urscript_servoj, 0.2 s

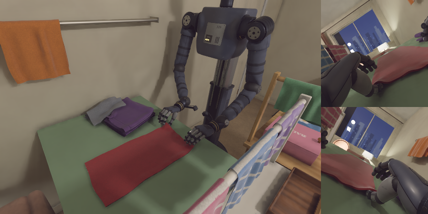R joints 10 6 -61 70 93 48 -62, 504 38 834, 70 18 -69, 70 0 71, 43, tips 15 18 124, 21 76 125, 4 76 125, -12 77 122, -27 78 110. L joints -14 7 -1 83 -23 15 35, 503 222 834, 70 -17 -69, -70 0 -71, 43, tips 15 -18 124, 21 -76 125, 4 -76 125, -13 -76 122, -28 -78 109. Torso joints 844. Base. Camera 1049 613 1441, -56 -64 -53, -77 64 3
servoj([0.1668, 0.1120, -1.0645, 1.2205, 1.6290, 0.8420, -1.0750]) # right
rq_move(142) # right
set_thumb([0.015, 0.018, 0.124]) # right
set_index([0.021, 0.076, 0.125]) # right
set_middle([0.004, 0.076, 0.125]) # right
set_ring([-0.012, 0.077, 0.122]) # right
set_little([-0.027, 0.078, 0.110]) # right
servoj([-0.2387, 0.1284, -0.0172, 1.4489, -0.3934, 0.2697, 0.6104]) # left
rq_move(141) # left
set_thumb([0.015, -0.018, 0.124]) # left
set_index([0.021, -0.076, 0.125]) # left
set_middle([0.004, -0.076, 0.125]) # left
set_ring([-0.013, -0.076, 0.122]) # left
set_little([-0.028, -0.078, 0.109]) # left
set_torso([0.844])
set_base([0.000, 0.000, 0.0000])

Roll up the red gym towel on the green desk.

servoj([0.1368, 0.1228, -1.0679, 1.2560, 1.6204, 0.8567, -1.0888]) # right
rq_move(134) # right
set_thumb([0.015, 0.017, 0.124]) # right
set_index([0.021, 0.077, 0.125]) # right
set_little([-0.027, 0.080, 0.110]) # right
servoj([-0.2790, 0.1266, -0.0107, 1.4846, -0.3910, 0.2744, 0.6054]) # left
rq_move(133) # left
set_thumb([0.015, -0.017, 0.124]) # left
set_index([0.021, -0.077, 0.125]) # left
set_middle([0.004, -0.077, 0.125]) # left
set_ring([-0.013, -0.078, 0.122]) # left
set_little([-0.028, -0.079, 0.109]) # left
set_base([0.000, 0.000, 0.0001])
